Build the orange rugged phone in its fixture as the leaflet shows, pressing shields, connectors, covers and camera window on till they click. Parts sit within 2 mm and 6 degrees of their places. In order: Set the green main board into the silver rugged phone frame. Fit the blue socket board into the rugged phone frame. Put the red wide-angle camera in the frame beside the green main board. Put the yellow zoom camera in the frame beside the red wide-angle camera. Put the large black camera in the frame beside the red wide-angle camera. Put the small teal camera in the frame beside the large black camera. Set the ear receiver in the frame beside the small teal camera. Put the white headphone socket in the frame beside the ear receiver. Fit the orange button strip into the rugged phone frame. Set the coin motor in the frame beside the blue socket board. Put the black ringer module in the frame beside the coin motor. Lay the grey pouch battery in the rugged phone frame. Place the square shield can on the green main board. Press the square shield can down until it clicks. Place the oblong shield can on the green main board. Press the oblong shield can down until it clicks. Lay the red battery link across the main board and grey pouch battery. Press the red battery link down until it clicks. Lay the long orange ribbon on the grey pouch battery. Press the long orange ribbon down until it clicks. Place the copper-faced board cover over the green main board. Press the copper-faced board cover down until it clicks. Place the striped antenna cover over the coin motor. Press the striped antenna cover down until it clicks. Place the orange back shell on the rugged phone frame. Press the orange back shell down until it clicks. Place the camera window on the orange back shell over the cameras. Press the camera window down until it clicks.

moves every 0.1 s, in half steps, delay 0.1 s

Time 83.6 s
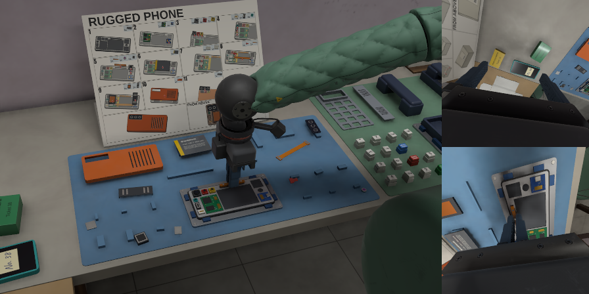C540 R516686440500600500531500405005e635589444 L379635399500600500589500546110e369603274

hold
R503502500
hold
R502500499
R502500499
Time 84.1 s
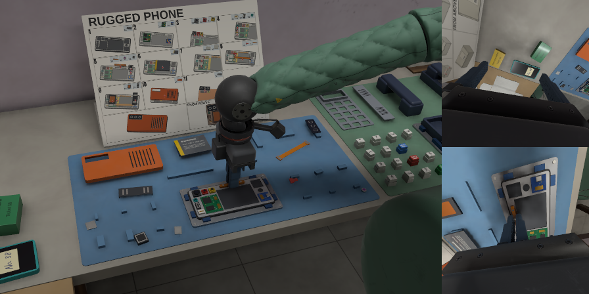C540 R516687440500600500531500405005e635590445 L379635399500600500589500546110e369603274

R502502499
R503502500
hold
hold
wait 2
R502498499498500510500
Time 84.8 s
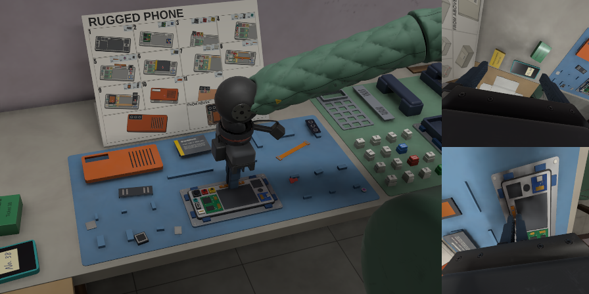C540 R516688440500600500531500405005e635590445 L379635399500600500589500546110e369603274

R502498499494500515500
R503500497496500514500
hold
R500504497
hold
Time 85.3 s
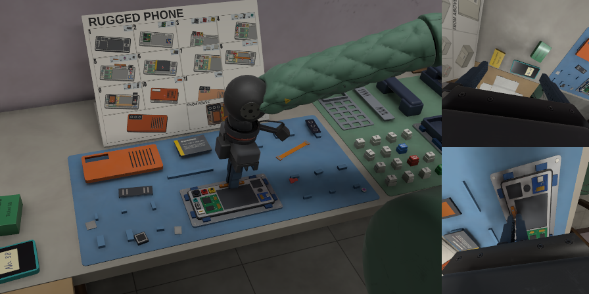C540 R516687440493600498531500405005e640593444 L380635399500600500589500546110e369603274

R502500499
R502498499
hold
hold
R502498499500500500510
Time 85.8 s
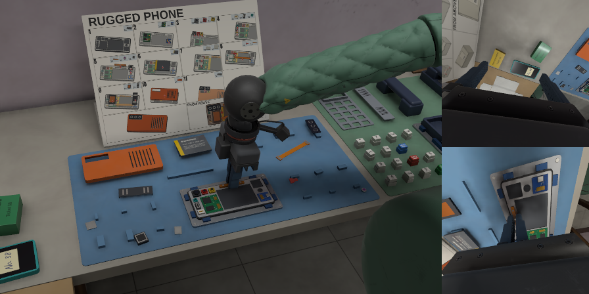C540 R516688440493600498531500405005e640593444 L379635399500600500589500546110e369603275

R502498499500500500504
hold
hold
hold
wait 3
R504488499
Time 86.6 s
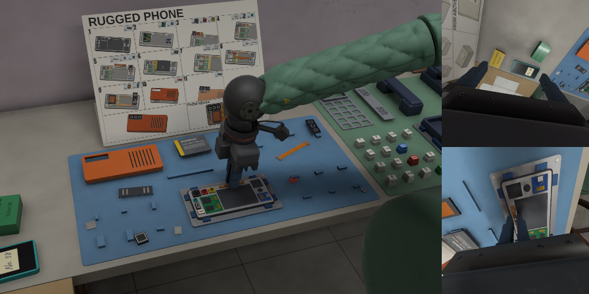C540 R516688440493600498531500405009e640593444 L379635399500600500589500546110e369603274

R508478501
R528474500500506500500e520492493
R557474499499510498510e545490486
R589474501500516497500
R611478501500520497500
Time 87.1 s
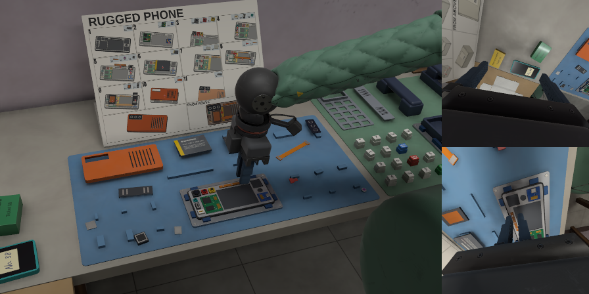C540 R526682440494600498524500403019e651590440 L379635399500600500589500546110e369603274

R621486501500522497500
R619494499499522496500e600520461
R618498501499522496500e598518455
R619498502501522494500
R621498501501520494500
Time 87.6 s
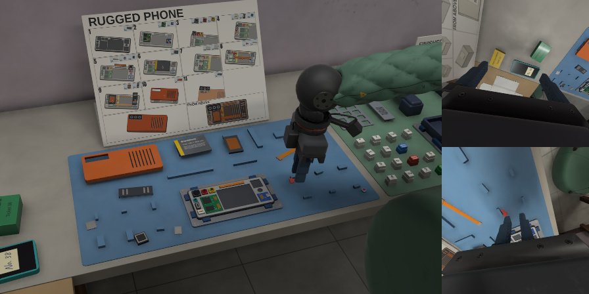C540 R557681440496600499505499400019e681596427 L379635399500600500589500546110e369603274

R619500499501520494500e603560443
R622508500500522497500e600574435
R618516501500522497500
R591522500502516496500
R562524500502512496500
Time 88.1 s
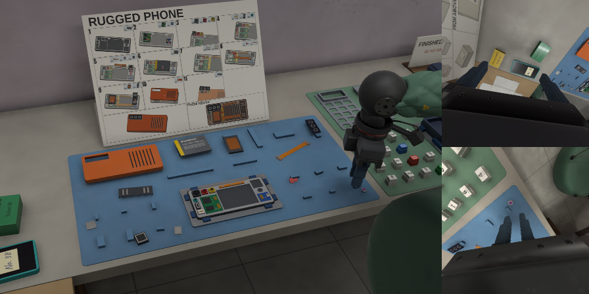C540 R586684440499600500487500401019e708612409 L380634398500600500589500546110e369603275

R531522500500506497500
R510514499
R502506499
hold
hold
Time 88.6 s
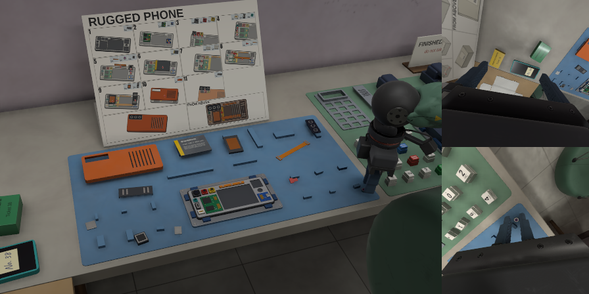C540 R590688441500600500484500401019e711615406 L380635399500600500589500546110e369603275

hold
R499498498
R499498498
R497498497
R497498497
hold
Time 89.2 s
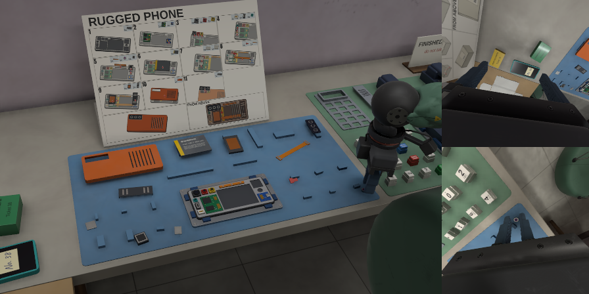C540 R590688440500600500484500401019e710615407 L380635399500600500589500546110e369603275

hold
R500504500500506500500
R500508500500512500500
R500510497
R500506497
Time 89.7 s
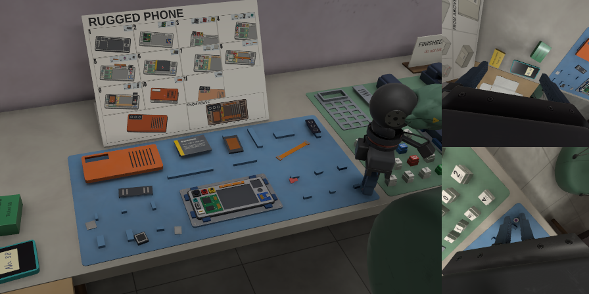C540 R589689441500600500479500402019e710615407 L380635399500600500589500546110e369603275

hold
hold
R502496499500500500490
hold
hold
R499498498
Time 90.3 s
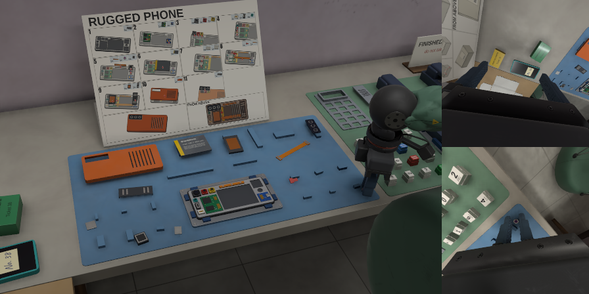C540 R590690441500600500479500402010e710615407 L380635399500600500589500546110e369603275

hold
hold
R500500497
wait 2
R502490499
R497480497500498500500
R479468497500482500500
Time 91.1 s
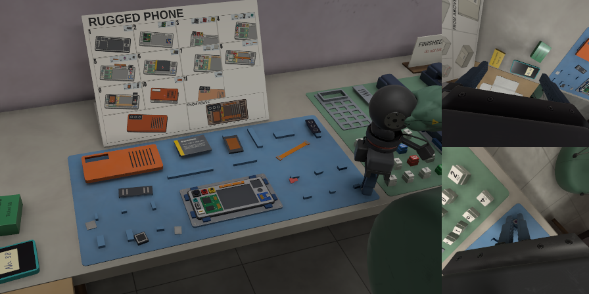C540 R589689441500600500479500402010e710615407 L380635399500600500589500546110e369603275

R458462496500462500500e457464539
R432460497500440500500e437448555
R414464494500424500500e416446568
R406478493500416500500e404450572
R406492493500416500500e401460569
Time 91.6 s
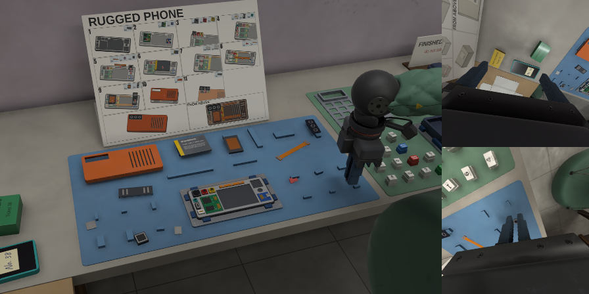C540 R574681440500600500526500403010e694604420 L380635399500600500589500546110e369603275

R408498493501416502500e399468563
R407496492501416502500e401472559
R406496493501414502500e396476556
R408498493500416500500e397482552
R407506494500416500500e393490550
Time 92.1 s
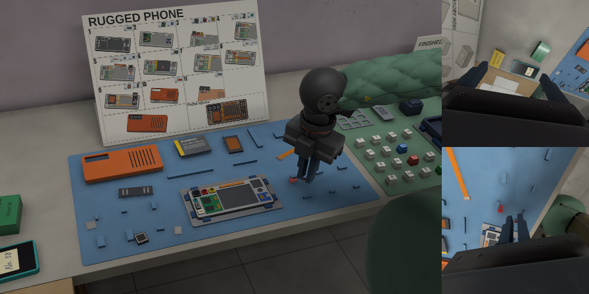C540 R549681439500600500586500449010e670596434 L380635399500600500589500546110e369603275

R411514493500420500500e395500546
R428520495501432502500e413508536
R449520495501452502500e438510526
R477516498501476502500e463512515
R496512498e481510508
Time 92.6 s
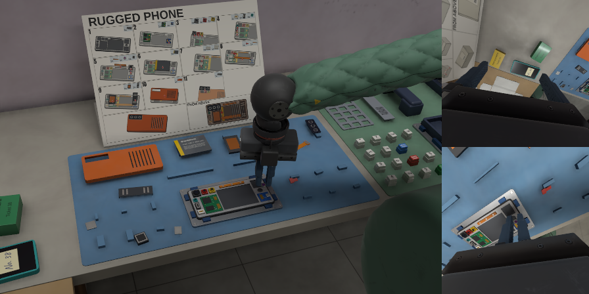C540 R530685438500600501600500504010e652597442 L379635399500600500589500546110e369603275

hold
R503500500
hold
hold
hold
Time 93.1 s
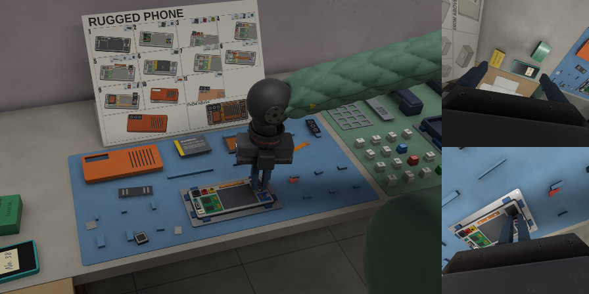C540 R530687438500600501600500505010e652597442 L379635398500600500589500546110e369603274

hold
R504498499
R507496499
hold
hold
hold
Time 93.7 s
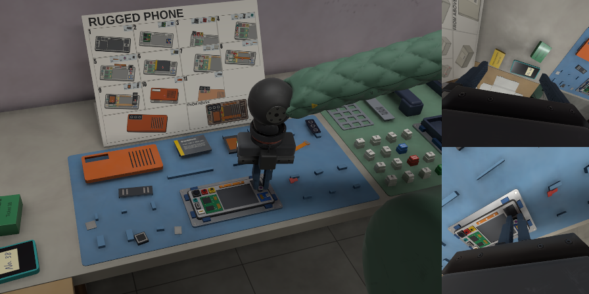C540 R531686438500600501600500505010e653597442 L379635399500600500589500546110e369603274

R502500499
hold
R503500500
R503500500
R502502499
R502502499
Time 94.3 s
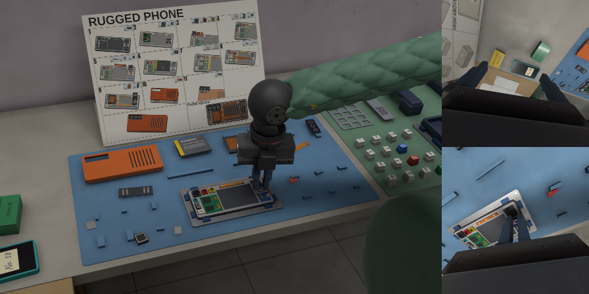C540 R531687438500600501600500505010e653597442 L379635399500600500589500546110e369603274

R502502499
hold
R503500500
hold
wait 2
R502498499503500500504
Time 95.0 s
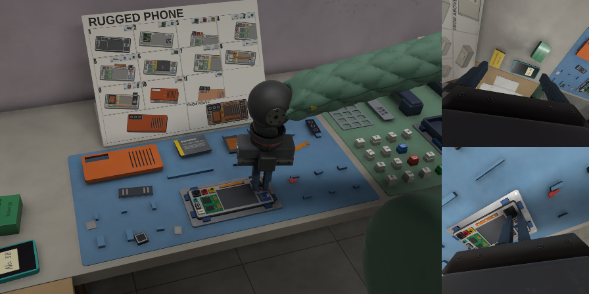C540 R531688438500600501600500505010e653598442 L379635399500600500589500546110e369603274

hold
R503494497500500500500
R503484497
R489474491500498500500
R464468475500492500500
